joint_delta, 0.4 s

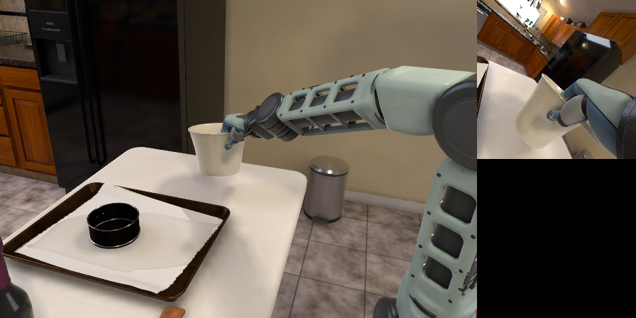R joints 124 -14 43 124 52 5 -41, 405 -587 165, 8 -43 -90, 9 -89 44, 0, tips 14 34 104, 16 46 105, 2 42 105, -10 45 101, -23 51 91. Camera 810 227 554, -43 -80 -43, -89 46 3

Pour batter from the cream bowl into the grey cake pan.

R674400641476468589624500t500530483i501483492m502493496r500499499l500499500
